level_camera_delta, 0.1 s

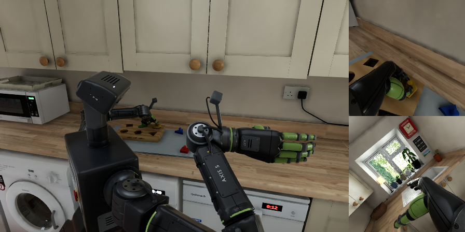R 283 245 524, 85 14 52, 53 -14 -84, 96, tips 15 -12 123, 21 106 124, 4 106 125, -13 107 122, -28 104 102. L -123 580 1417, 56 72 40, 62 -4 -78, 5, tips 15 -33 124, 16 -60 125, 7 -45 63, -10 -42 56, -22 -42 51. Base. Camera 665, 0 35 94, 100 0 0

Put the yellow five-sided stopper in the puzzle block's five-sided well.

R500500500 L498501501502500500495t501490497i501510497m500500500r499500501l500500500 B500500500
